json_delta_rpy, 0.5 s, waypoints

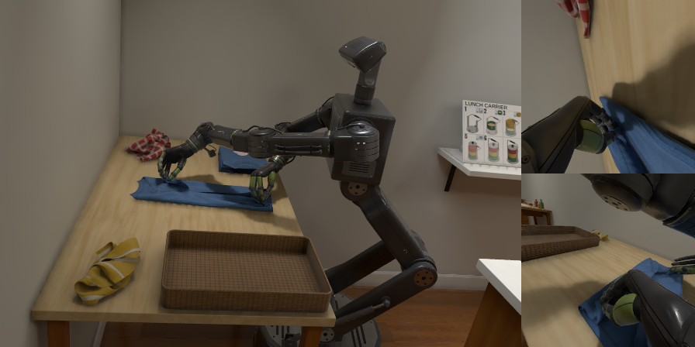R 310 86 35, -8 49 -87, 83 51 22, 0, tips 14 44 122, 23 51 125, 4 52 125, -13 53 122, -29 57 110. L 659 31 36, 14 75 -64, -92 34 19, 0, tips 15 -40 124, 22 -54 126, 4 -54 124, -13 -55 122, -29 -56 110. Base. Camera 353 1556 722, -1 -93 -38, -99 -4 13

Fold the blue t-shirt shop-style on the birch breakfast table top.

{"right": {"grip": 0.30, "thumb": {"thumb_x": 0.4, "thumb_y": -19.2, "thumb_z": 2.4}, "index": {"index_x": -1.2, "index_y": 16.9, "index_z": 0.2}, "middle": {"middle_x": 0.2, "middle_y": 16.0, "middle_z": 0.4}, "ring": {"ring_x": 0.9, "ring_y": 16.1, "ring_z": 0.0}, "little": {"little_x": 1.0, "little_y": 14.0, "little_z": -1.0}}, "left": {"position": {"x": -0.1, "y": -0.2, "z": 0.0}, "grip": 0.30, "thumb": {"thumb_x": -0.6, "thumb_y": 14.4, "thumb_z": 0.7}, "index": {"index_x": -1.0, "index_y": -14.4, "index_z": 0.2}, "middle": {"middle_x": 0.0, "middle_y": -15.5, "middle_z": 0.4}, "ring": {"ring_x": 0.3, "ring_y": -13.2, "ring_z": -1.0}, "little": {"little_x": 1.0, "little_y": -15.0, "little_z": -0.9}}}
